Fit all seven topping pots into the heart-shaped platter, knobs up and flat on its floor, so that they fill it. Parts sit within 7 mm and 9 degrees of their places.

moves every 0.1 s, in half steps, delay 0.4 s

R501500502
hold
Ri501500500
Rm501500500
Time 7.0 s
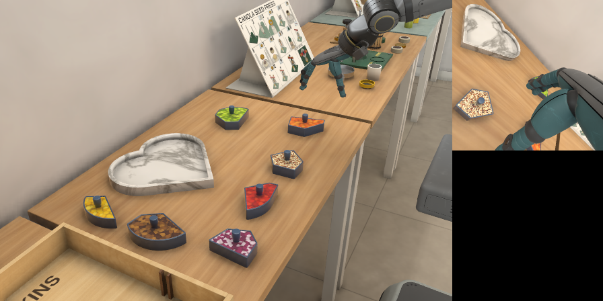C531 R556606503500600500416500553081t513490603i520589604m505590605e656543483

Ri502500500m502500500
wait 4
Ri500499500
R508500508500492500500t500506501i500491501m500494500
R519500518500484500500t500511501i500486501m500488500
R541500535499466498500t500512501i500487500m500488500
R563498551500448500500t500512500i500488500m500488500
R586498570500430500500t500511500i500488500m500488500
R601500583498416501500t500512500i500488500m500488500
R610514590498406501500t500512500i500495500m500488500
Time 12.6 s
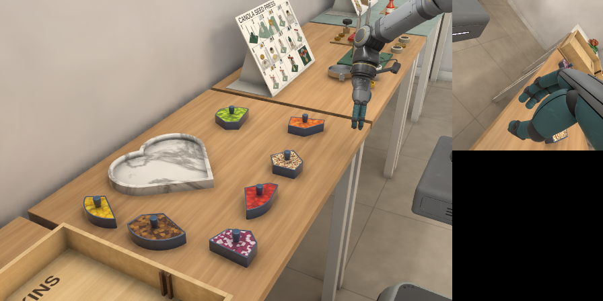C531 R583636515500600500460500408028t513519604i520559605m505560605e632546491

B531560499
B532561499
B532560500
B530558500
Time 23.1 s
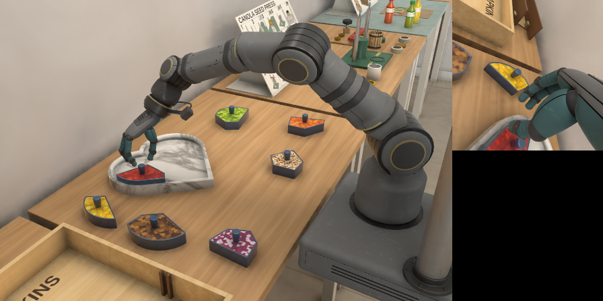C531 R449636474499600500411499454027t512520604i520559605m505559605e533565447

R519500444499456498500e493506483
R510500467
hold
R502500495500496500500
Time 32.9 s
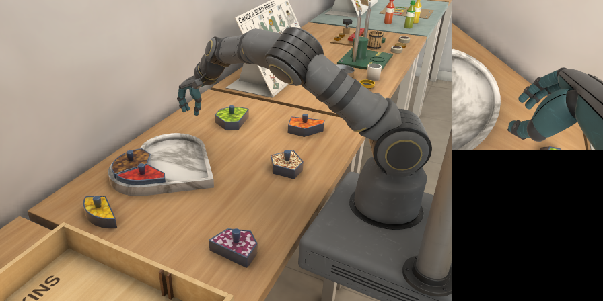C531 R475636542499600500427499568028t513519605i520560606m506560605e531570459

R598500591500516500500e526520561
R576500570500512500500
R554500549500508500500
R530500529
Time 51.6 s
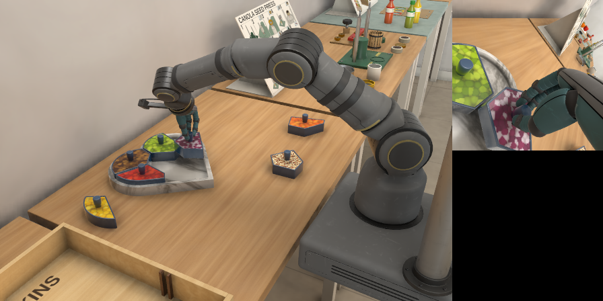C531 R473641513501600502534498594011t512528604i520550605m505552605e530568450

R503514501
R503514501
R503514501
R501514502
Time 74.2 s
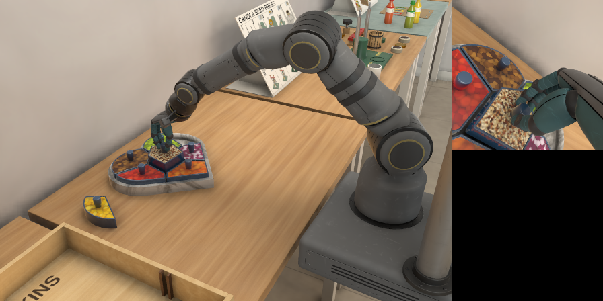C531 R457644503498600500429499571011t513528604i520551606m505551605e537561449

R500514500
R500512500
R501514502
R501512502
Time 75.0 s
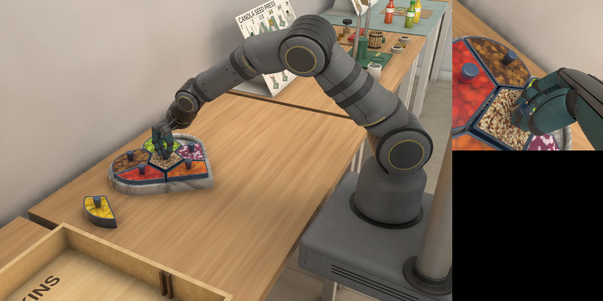C531 R458649503498600500429499571011t513528604i520551606m505551605e535563449

R501498502t501509497i499495498m500497498
R501496502t501504499i500498499m500499499
R501490502t500499500i500501500m500501500
R500482500t500499500i500501500
R500468500t500498500i500502500m500502500
R500458500t500498500i500502500m500502500
R497448493500492500500t500496500i500505500m500505500
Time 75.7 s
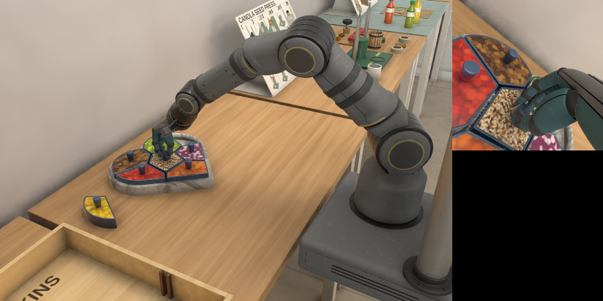C531 R458649503498600500429499571012t513527604i521552605m505552605e535563450

R492446482500484500500t500494500i499506500m500507500
R483454461500466500500m500505500
R472466440500448500500
R460480417500428500500
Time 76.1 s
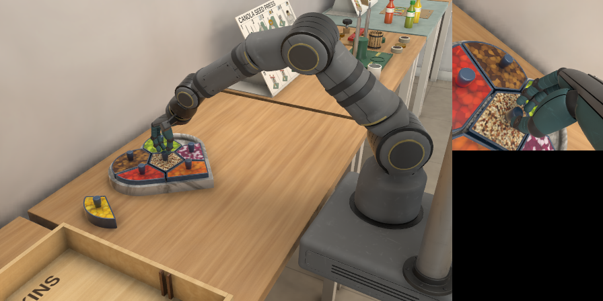C531 R457645503498600500429499571017t513525605i521554605m505554605e536561449

R451488401499414498500
R446492390500406500500
R445494387500402500500
R444492385501400502500
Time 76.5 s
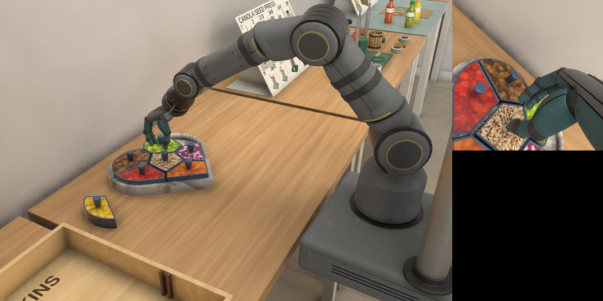C531 R455638497499600499417499556027t513520605i520559605m505559605e540558451

R445492387500400500500e468546542
R448492394498408501500
R455492406498418501500
R466494427498438501500
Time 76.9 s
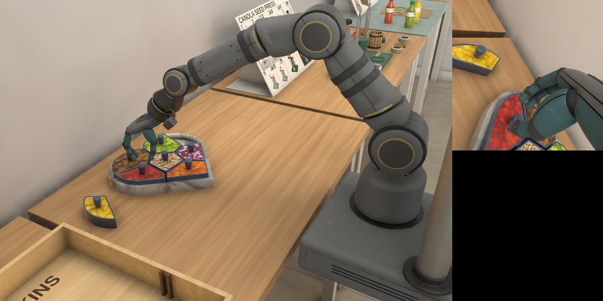C531 R445637478500600500400500504028t513519605i520560605m505559605e541560461

R479496450499456503500
R488498472
R494500487500488500500
hold
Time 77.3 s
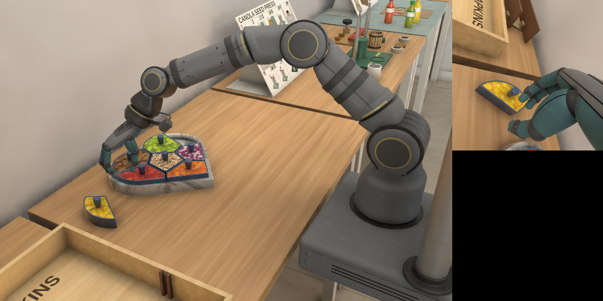C531 R438636464501600500407501463028t513519605i520560605m505560605e537566465

R500500500500498500500
hold
R501498502
hold
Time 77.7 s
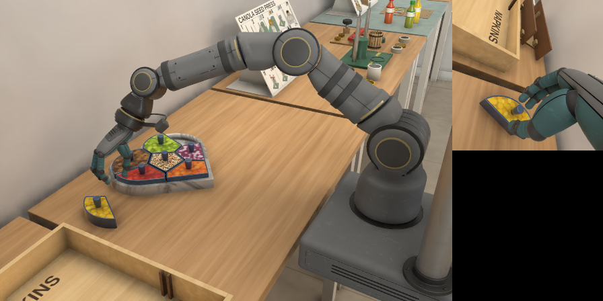C531 R436636459500600500414500450028t513519605i520560605m505560605e533570465

R500500500
Re496492502
Re495484504
Re493474505
Re492470506
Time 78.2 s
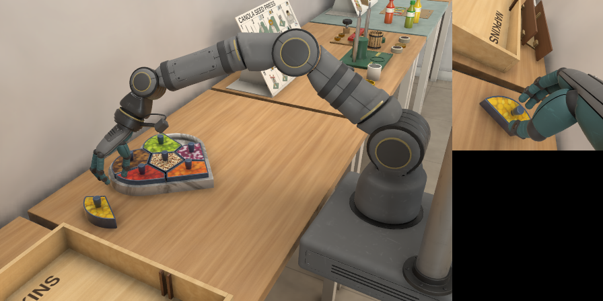C531 R436636459500600500414500449028t513519605i520560605m505560605e533571465

Re492470506
R503498501e492474506
Re493480505
hold
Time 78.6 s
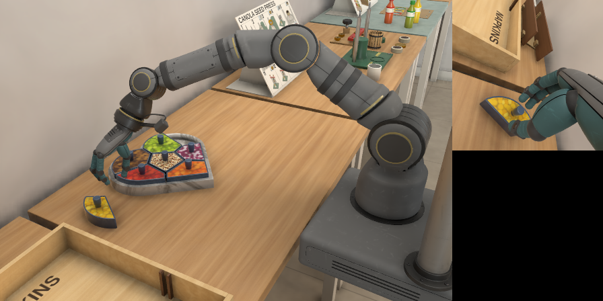C531 R436636459500600500414500449028t513519605i520560605m505560605e532569466

hold
hold
hold
hold
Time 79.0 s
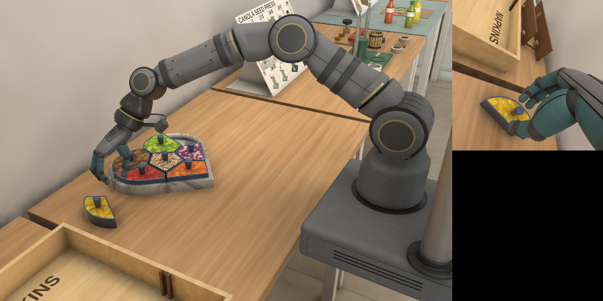C531 R436636459500600500414500449028t513519605i520560605m505560605e531564467

B508499500
B521499500
B531498500
B530498500
B517499500
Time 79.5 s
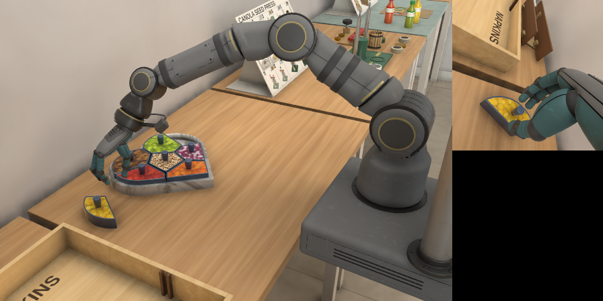C531 R436636459500600500414500449028t513519605i520560605m505560605e530564467

hold
hold
hold
hold
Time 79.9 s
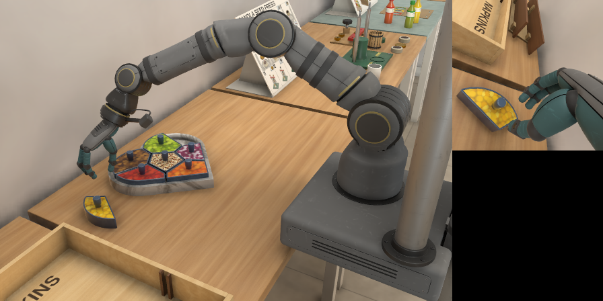C531 R426637466500600500414500449028t513519605i520560605m505560605e523564473

R499500503
hold
hold
R498508496
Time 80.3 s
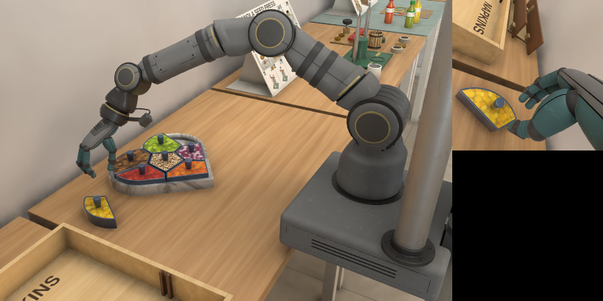C531 R427636465500600500414500449028t513519605i520560605m505560605e522564474

R497516488
R492530475
R487538464i500499500m500499500
R485548465
R488552472t500503500i500497500m500497500
R493552483t500504499i500498499m500499499
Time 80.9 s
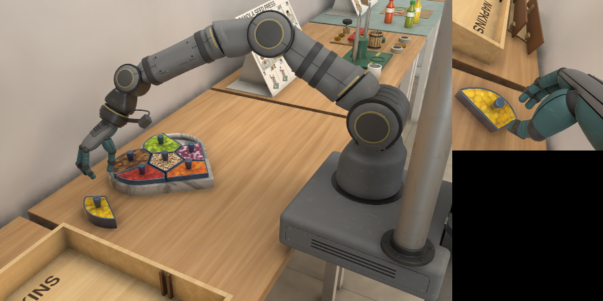C531 R426638464500600500414500449028t513519605i520560605m505560605e521565473

R497548493t500508498i500496499m500497499
R498540496t500504500i500495500m500495500
R499530498i500497501m500496501
Rt500501501i500497501m500496501
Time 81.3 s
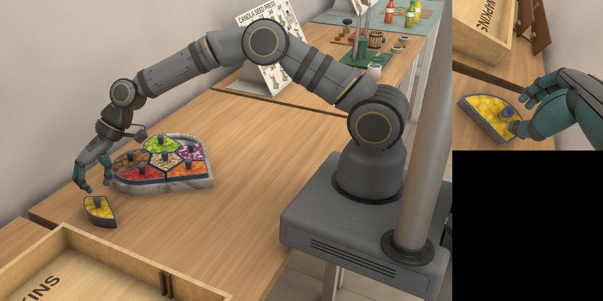C531 R424645459500600500414500449025t513521605i520558605m505558605e518569472

Rt500503500i500495500m500495500
R501502502t500504500i500494500m500494500
Rt500502499i500498499m500499499
Rt500506498i499497498m500498498
